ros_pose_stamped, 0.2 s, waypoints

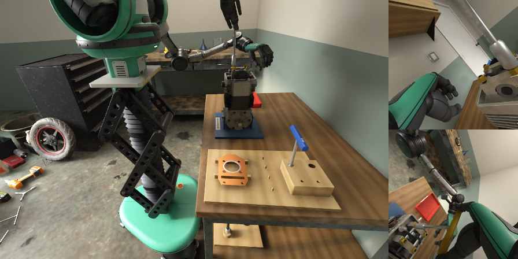R 398 129 1209, 46 3 -89, -9 100 -1, 96, tips 20 -12 121, 22 117 119, 4 117 125, -15 130 111, -34 115 94. L 534 166 1041, 32 -49 -81, -42 69 -59, 16, tips 15 -31 124, 21 -62 125, 4 -62 125, -12 -63 122, -28 -65 109. Base. Camera 313 -736 1242, -11 85 -51, 99 9 -6
right_pose: {position: {x: 0.3985, y: 0.1293, z: 1.2094}, orientation: {x: -0.043, y: 0.971, z: 0.008, w: 0.235}}
right_gripper: {position: 0.0960}
right_thumb: {thumb_x: 0.0205, thumb_y: -0.0122, thumb_z: 0.1205}
right_index: {index_x: 0.0223, index_y: 0.1170, index_z: 0.1192}
right_middle: {middle_x: 0.0038, middle_y: 0.1169, middle_z: 0.1250}
right_ring: {ring_x: -0.0154, ring_y: 0.1304, ring_z: 0.1110}
right_little: {little_x: -0.0336, little_y: 0.1153, little_z: 0.0942}
left_pose: {position: {x: 0.5343, y: 0.1662, z: 1.0406}, orientation: {x: -0.257, y: 0.916, z: -0.295, w: 0.092}}
left_gripper: {position: 0.0158}
left_thumb: {thumb_x: 0.0149, thumb_y: -0.0312, thumb_z: 0.1244}
left_index: {index_x: 0.0210, index_y: -0.0619, index_z: 0.1253}
left_middle: {middle_x: 0.0039, middle_y: -0.0623, middle_z: 0.1248}
left_ring: {ring_x: -0.0125, ring_y: -0.0625, ring_z: 0.1217}
left_little: {little_x: -0.0278, little_y: -0.0647, little_z: 0.1092}
base: {forward: 0.0000, left: 0.0000, turn_left: 0.000}

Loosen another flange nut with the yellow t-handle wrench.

right_pose: {position: {x: 0.3977, y: 0.1293, z: 1.2087}, orientation: {x: -0.043, y: 0.971, z: 0.008, w: 0.235}}
right_thumb: {thumb_x: 0.0194, thumb_y: -0.0012, thumb_z: 0.1231}
right_index: {index_x: 0.0223, index_y: 0.1169, index_z: 0.1193}
right_middle: {middle_x: 0.0045, middle_y: 0.1033, middle_z: 0.1283}
right_ring: {ring_x: -0.0157, ring_y: 0.1305, ring_z: 0.1107}
right_little: {little_x: -0.0340, little_y: 0.1160, little_z: 0.0930}
left_pose: {position: {x: 0.5340, y: 0.1663, z: 1.0410}, orientation: {x: -0.257, y: 0.916, z: -0.295, w: 0.092}}
left_gripper: {position: 0.0162}
left_thumb: {thumb_x: 0.0150, thumb_y: -0.0310, thumb_z: 0.1240}
left_index: {index_x: 0.0210, index_y: -0.0621, index_z: 0.1254}
left_middle: {middle_x: 0.0039, middle_y: -0.0625, middle_z: 0.1249}
left_ring: {ring_x: -0.0125, ring_y: -0.0624, ring_z: 0.1218}
left_little: {little_x: -0.0277, little_y: -0.0645, little_z: 0.1092}
